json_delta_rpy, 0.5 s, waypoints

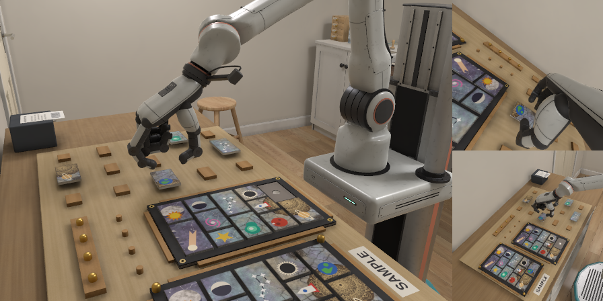R 660 34 62, 0 1 -100, 100 -4 0, 29, tips 23 31 156, 23 102 158, 9 62 105, -14 57 94, -30 55 84. Base. Camera 910 820 442, -41 -82 -39, -89 45 0

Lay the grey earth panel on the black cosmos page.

{"arm": {"position": {"x": 8.0, "y": -9.8, "z": -8.9}, "rotation": {"roll": -0.3, "pitch": -0.5, "yaw": -0.2}, "thumb": {"thumb_x": -0.7, "thumb_y": -0.6, "thumb_z": -0.2}, "index": {"index_x": -0.4, "index_y": 0.1, "index_z": 0.0}, "middle": {"middle_x": 0.0, "middle_y": 0.0, "middle_z": -0.5}, "ring": {"ring_x": 0.1, "ring_y": -0.2, "ring_z": -0.3}, "little": {"little_x": 0.8, "little_y": -0.6, "little_z": -0.7}}, "base": {"forward": -0.1, "left": -0.2, "turn_left": 0.0}}
